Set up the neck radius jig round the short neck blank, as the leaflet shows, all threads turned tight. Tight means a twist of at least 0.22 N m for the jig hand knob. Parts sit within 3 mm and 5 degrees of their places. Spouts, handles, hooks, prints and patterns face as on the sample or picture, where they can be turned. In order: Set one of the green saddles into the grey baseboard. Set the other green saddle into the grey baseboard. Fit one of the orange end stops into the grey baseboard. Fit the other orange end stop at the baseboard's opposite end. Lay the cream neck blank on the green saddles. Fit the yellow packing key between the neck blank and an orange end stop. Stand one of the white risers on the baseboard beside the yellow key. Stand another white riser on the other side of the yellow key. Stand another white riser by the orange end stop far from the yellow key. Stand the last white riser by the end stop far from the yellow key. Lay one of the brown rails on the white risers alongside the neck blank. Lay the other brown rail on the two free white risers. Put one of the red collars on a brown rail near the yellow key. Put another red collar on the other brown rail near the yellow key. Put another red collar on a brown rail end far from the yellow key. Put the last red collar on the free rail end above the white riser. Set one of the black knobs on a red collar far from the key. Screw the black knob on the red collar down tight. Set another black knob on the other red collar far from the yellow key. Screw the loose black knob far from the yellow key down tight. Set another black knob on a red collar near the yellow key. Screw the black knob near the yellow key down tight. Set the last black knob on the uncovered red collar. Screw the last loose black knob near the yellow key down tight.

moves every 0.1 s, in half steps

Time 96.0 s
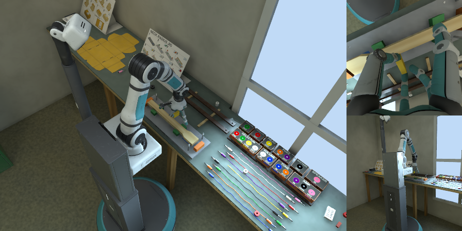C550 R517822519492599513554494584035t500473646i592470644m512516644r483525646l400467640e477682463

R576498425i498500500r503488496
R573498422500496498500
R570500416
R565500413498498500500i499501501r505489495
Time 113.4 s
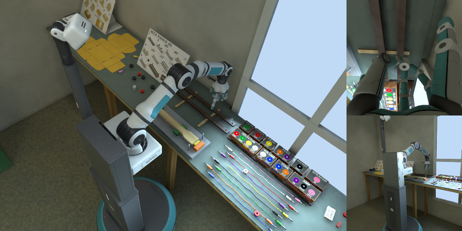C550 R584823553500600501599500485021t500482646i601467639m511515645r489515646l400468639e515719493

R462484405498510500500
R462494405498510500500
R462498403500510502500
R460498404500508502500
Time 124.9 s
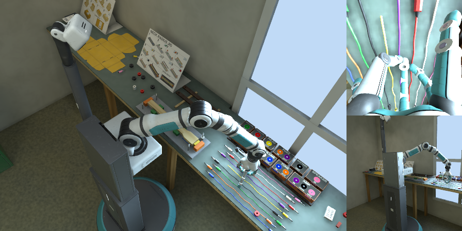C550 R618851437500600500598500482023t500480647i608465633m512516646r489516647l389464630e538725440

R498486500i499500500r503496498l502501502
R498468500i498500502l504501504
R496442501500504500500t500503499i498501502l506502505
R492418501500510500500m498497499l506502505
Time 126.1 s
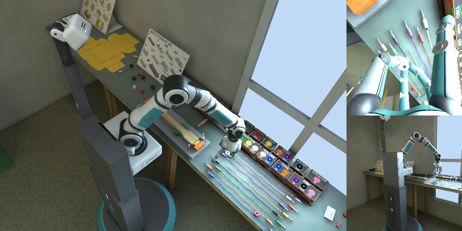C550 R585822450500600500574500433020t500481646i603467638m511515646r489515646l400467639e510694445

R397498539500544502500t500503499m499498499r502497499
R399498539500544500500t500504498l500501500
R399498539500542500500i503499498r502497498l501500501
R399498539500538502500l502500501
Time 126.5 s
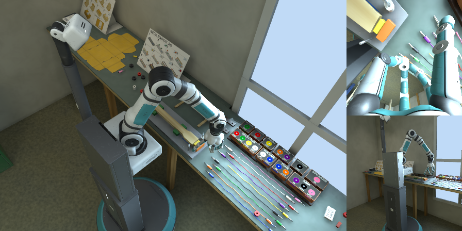C550 R563822460501600500549499413020t500482646i603466638m511515646r490515647l400468639e495686448

R399500537500536502500t500503499r502497498
R399500537502532502500
R407500535502524500500
R418504531500516500500t500504498
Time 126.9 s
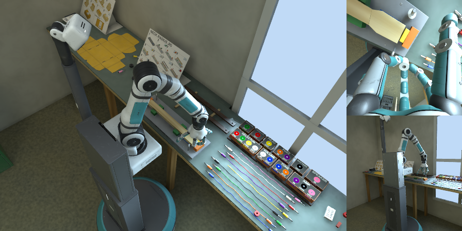C550 R542822468501600500529499404020t500481647i605466636m511514646r490515646l402468640e481681449

R439508521500510502500
R467514510t500503498
R489518504l499500500
R500518500
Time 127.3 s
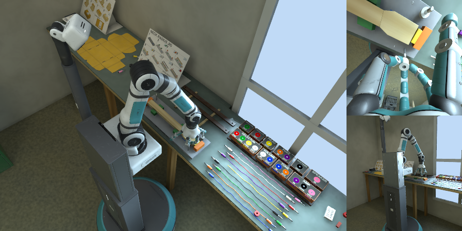C550 R535825471500600500526500403020t500481646i605466636m511514646r490515646l401467640e479680450

R502512498
R500506498l501501501
Ri499500500l502501501
hold
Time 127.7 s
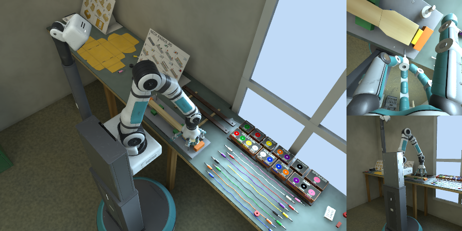C550 R535827471500600500526500403020t500481646i604466637m511514646r490515646l402468640e481681450

Ri499501501
Ri496502503
hold
Ri498501501m498497499
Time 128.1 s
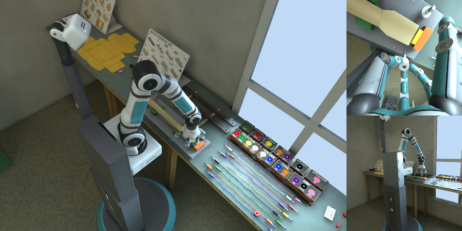C550 R535827471500600500526500403020t500481646i601468639m511514646r490515646l403468641e481681450

Ri498500501
hold
Ri497501502
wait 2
R502500498
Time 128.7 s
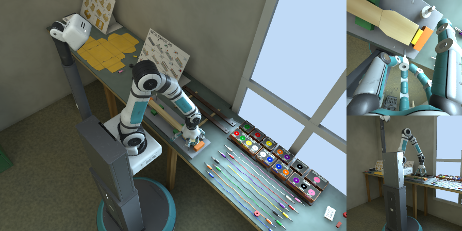C550 R535827471500600500526500403020t500481646i598468641m511514646r490515646l402468641e481681450

hold
hold
hold
R502504498
R502510498
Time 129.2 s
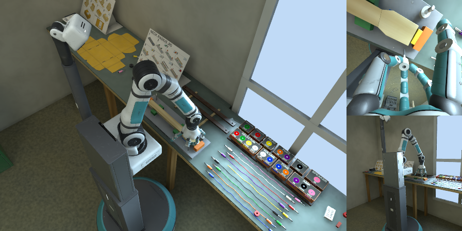C550 R535827471500600500526500403020t500481646i598468641m511514646r490515646l402468641e481681451

R502512500
R502510500
R500510498
R500510498
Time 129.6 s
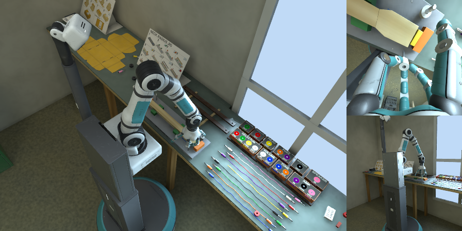C550 R536830471500600500526500403020t500481646i598468641m511514646r490515646l402468641e484682452

R500506498
hold
hold
R498518498
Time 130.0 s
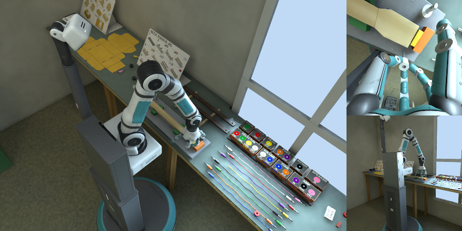C550 R536831471500600500526500403020t500481646i598468641m511514646r490514646l402468641e485682452

R500540498t500502500i501499499m499498499r501497499l499499499
R502556500i502499498m499499499l497499498
R500560500i504499497r500498499l496499497
R500548498t500502499i505499497l495499497
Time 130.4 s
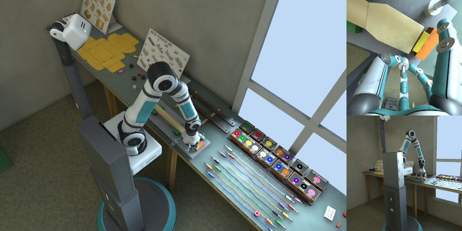C550 R536842471500600500526500403020t500481647i599468639m510514646r489514646l400468639e496687456

R500530498i505498497m500499500r501499500l495498497
R500514498i505498497m501500500l495498497
Ri503499497l496499497
hold
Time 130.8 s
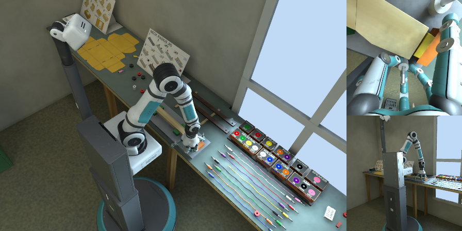C550 R536847471500600500526500403021t500481647i606465635m511514646r489514647l395466636e501689458

Ri503499497
Rt500501499i503499498r501499499
Rt500501500i502499499
Rt500499500r500501500l501500501
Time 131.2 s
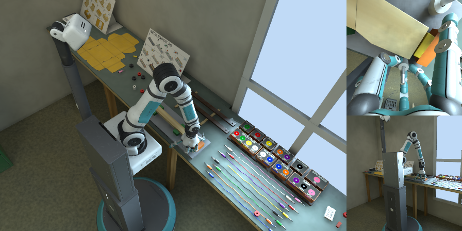C550 R536847471500600500526500403021t500481647i606466635m511514646r489514647l393466634e501689458

Rm500501500r499501500
Rt500499500m501501500r499501500
Rt500499500m501502500r499501500
Rt500497500m502503500r498503500
Rt500495500i504499497m503504500r497505500l498499498
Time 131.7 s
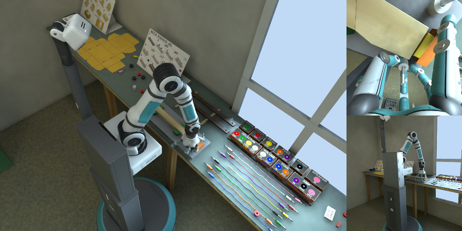C550 R536847471500600500526500403025t500479647i604466637m512516646r487516647l394466635e501689458

Rt500496500i505498495l495498496
Ri505499496m502503501l494498495
R498496498i504499496
R498478498l498499498
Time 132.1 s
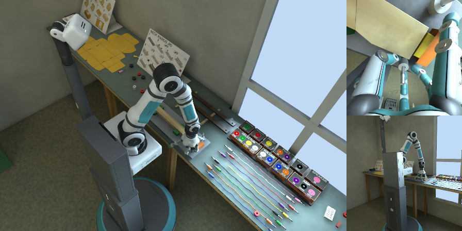C550 R536846471500600500526500403033t500475647i607465634m514519647r485520647l389464631e500689457

R500454498i504499497
R500428498i503499498l499500499
R496410503500498500500
R489414530500490500500i504499497
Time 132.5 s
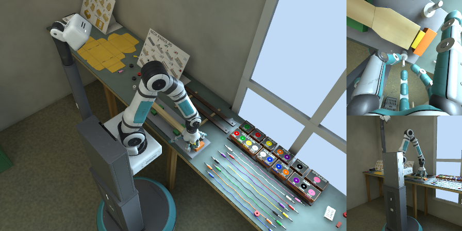C550 R536832471500600500527500404034t500475647i609465633m515520647r485520647l389464631e486682452

R483434562500480500500i504499496l498499498
R477460587500472502500i503499497
R474482600500468502500i503499497
R474494604500464500500l499500499
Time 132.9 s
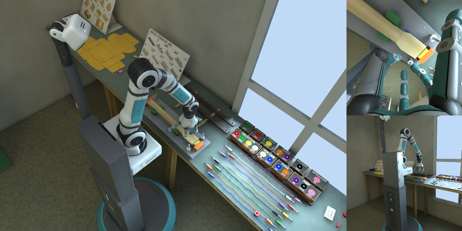C550 R532822486500600500542500409034t500475647i610465632m515520647r485520647l388463630e477680454

R472500605500460500500
R472500605502456502500
R472500605502454502500
R472500605502452502500l498499498
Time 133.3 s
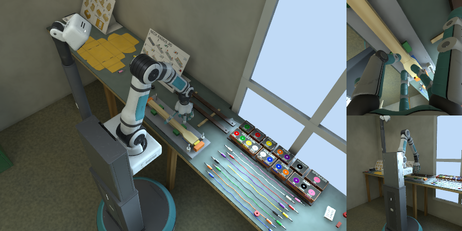C550 R525821512501600499571499430034t500475647i612464630m515520647r485520647l389464631e479682464

R472502605502452502500
R472502605502452502500
R472500605500452500500l499500499
R474500602502452500500
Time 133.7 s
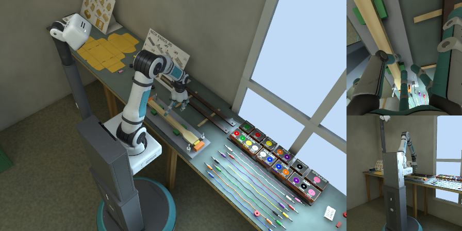C550 R519822536500600499592499460034t500475647i612464630m515520647r485520647l387463629e480687476

R474500602502452502500
R472498603502456502500
R472498603502460500500l498499498
R472498601502462500500
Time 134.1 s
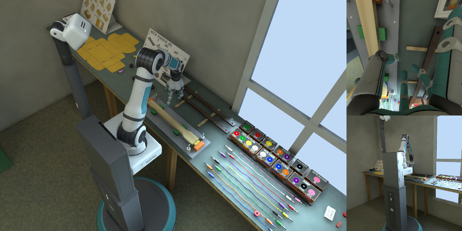C550 R514822557500600499600500490034t500475647i612464630m515520647r485520647l389464631e480694489

R474498600502464502500
R473498598502470502500l499500499
R476498592502476500500
R480498571502486500500
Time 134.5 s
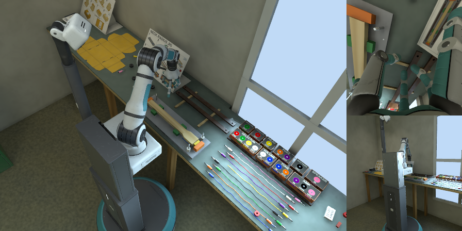C550 R508822583500600500598500518034t500475647i612464630m515520647r485520647l387463629e480703502

R486498545502494500500
R493496520
hold
hold
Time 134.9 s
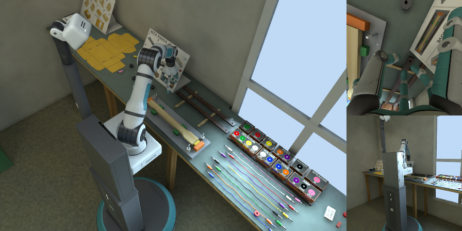C550 R506822589500600500598500521034t500475647i612464630m515520647r485520647l387463629e479707505

R502498498
hold
hold
B500502500
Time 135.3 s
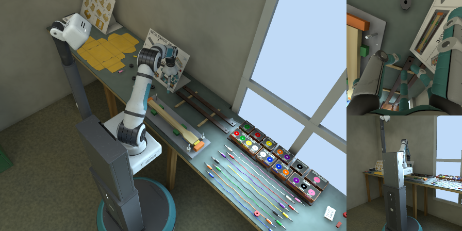C550 R506822589500600500598500521034t500475647i612464630m515520647r485520647l387463629e479707505

B500505500
B500508500
B499512500
B499515500
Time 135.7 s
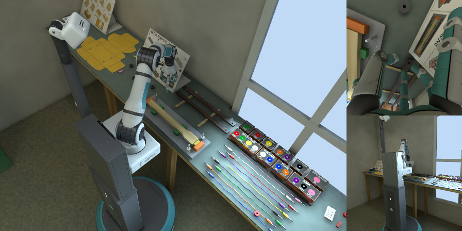C550 R504822592500600500598500521034t500475647i612464630m515520647r485520647l387463629e477707508

B499518500
B499521500
B499525500
B499528500
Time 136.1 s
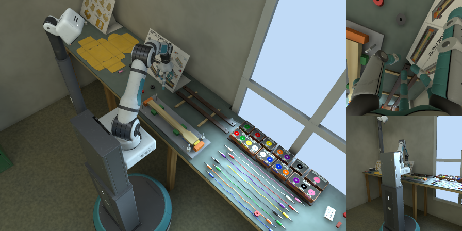C550 R497822598500600500598500521034t500475647i612464630m515520647r485520647l387463629e470707514

B498530500
B498533500
B498536500
B498539500
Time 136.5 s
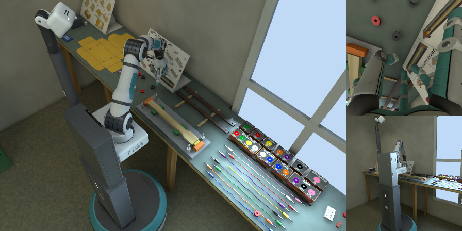C550 R486822608500600500598500521034t500475647i612464630m515520647r485520647l387463629e459707524

B498542500
B498544499
B498547499
B498549500
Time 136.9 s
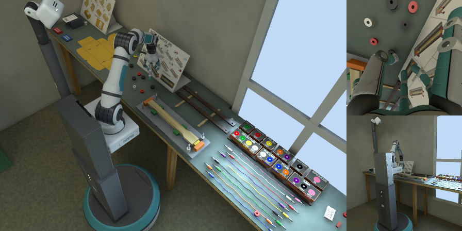C550 R472822622500600500598500520034t500475647i612464630m515520647r485520647l387463629e445707538

B497551500
B497552500
B497554500
B497556500
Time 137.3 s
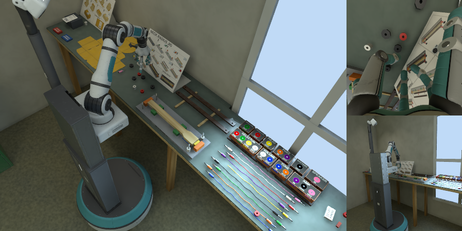C550 R455822638500600500598500520034t500475647i612464630m515520647r485520647l387463629e428707554

B497558500
B497560500
B497561500
B497561500
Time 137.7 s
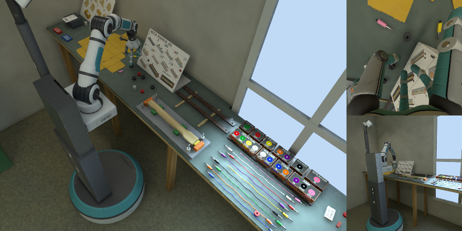C550 R436822657500600500598500520034t500475647i612464630m515520647r485520647l387463629e409707572

B497562500
B497563499
B497563499
B497563500
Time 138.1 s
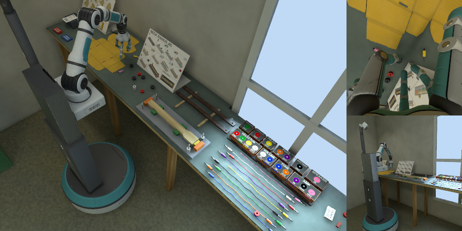C550 R416822676500600500598500520034t500475647i612464630m515520647r485520647l387463629e389707592

B497564500
B497564500
B496564500
B496563500
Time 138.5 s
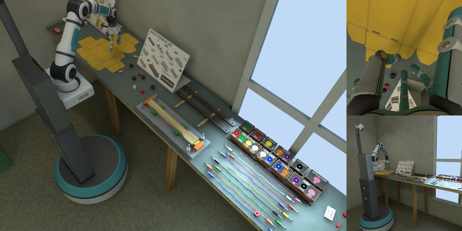C550 R396822696500600500598500520034t500475647i612464630m515520647r485520647l387463629e369707612

B497562500
B497562500
B497561499
B497560499
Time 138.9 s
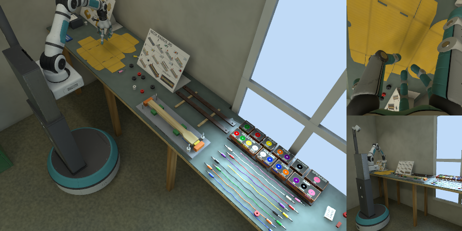C550 R376822715500600500598500520034t500475647i612464630m515520647r485520647l387463629e349707631

B497558500
B497557500
B497556500
B498554500
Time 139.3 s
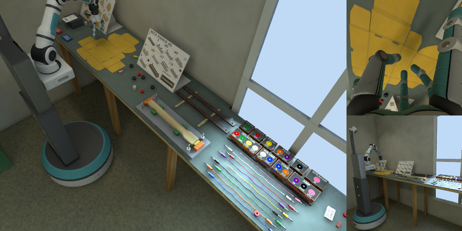C550 R360822731500600500598500520034t500475647i612464630m515520647r485520647l387463629e330707649

B498552500
B497550500
B497547500
B498545500
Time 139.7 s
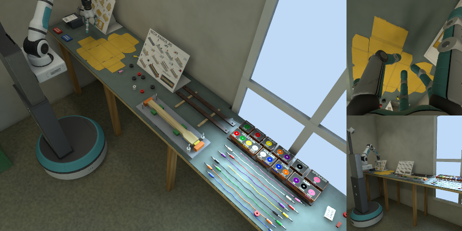C550 R343822747500600500598500520034t500475647i612464630m515520647r485520647l387463629e314707664

B498543500
B498541500
B498538500
B498535500
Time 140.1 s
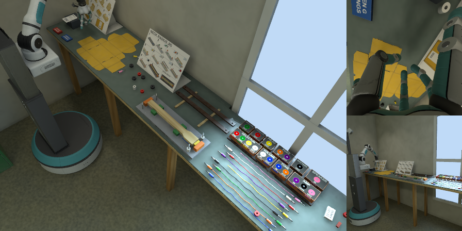C550 R328822761500600500598500520034t500475647i612464630m515520647r485520647l387463629e301707677

B498532499
B499529499
B499526500
B499523500
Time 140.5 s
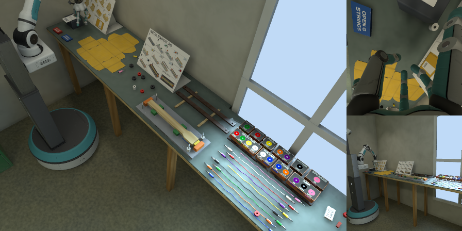C550 R319822770500600500598500520034t500475647i612464630m515520647r485520647l387463629e292707686

B499519500
B499516500
B499513500
B500510500
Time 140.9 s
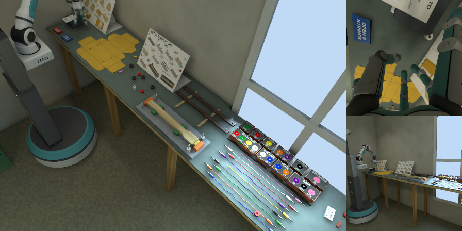C550 R314822776500600500598500520034t500475647i612464630m515520647r485520647l387463629e286707692

B500507500
hold
hold
hold
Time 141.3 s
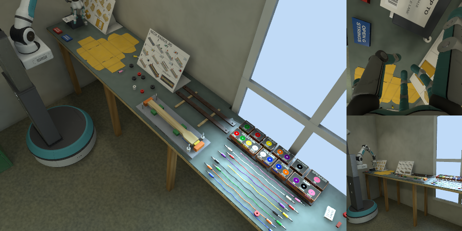C550 R312822777500600500598500520034t500475647i612464630m515520647r485520647l387463629e285707693

hold
hold
R500498500
R508498509
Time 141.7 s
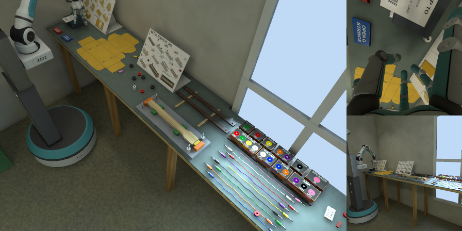C550 R312822777500600500598500520034t500475647i612464630m515520647r485520647l387463629e285707693

R518498521
R527498538
R531496545
R525498538500498500500
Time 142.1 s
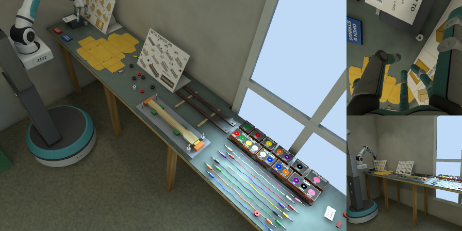C550 R318822785500600500598500520034t500475647i612464630m515520647r485520647l387463629e288714698

R519498527
R510496512
hold
hold
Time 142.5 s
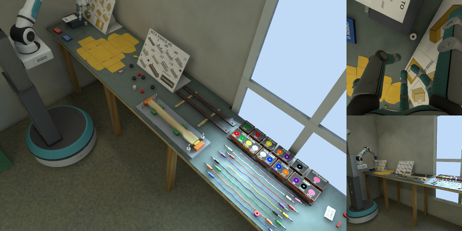C550 R320822789500600500598500521034t500475647i612464630m515520647r485520647l387463629e289718700

R499498496
hold
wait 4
R501496496
hold
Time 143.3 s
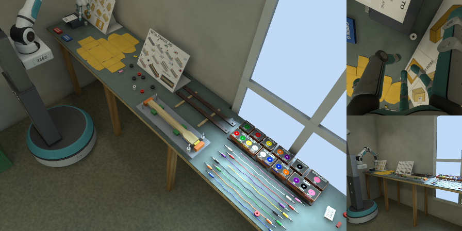C550 R320822789500600500598500521034t500475647i612464630m515520647r485520647l387463629e289718700

R499496496
hold
hold
R501516496t500499500m501502500r500501500
R501536494t500495500m503504500r498504500
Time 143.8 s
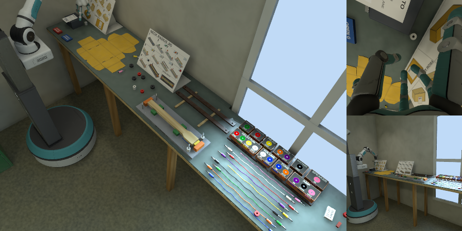C550 R320823789500600500598500521034t500475647i612464630m515520647r485520647l387463629e289718701

R501558494500502500500t500493500m504506500r496506500
R499572494
R499578496
R499574496r499501500
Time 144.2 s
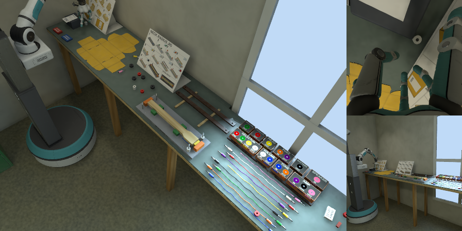C550 R320838788500600500598500520047t500468647i612464630m518525647r481526647l387463629e291725704

R501562496
R501548496
R499536496502502500500
R500524498
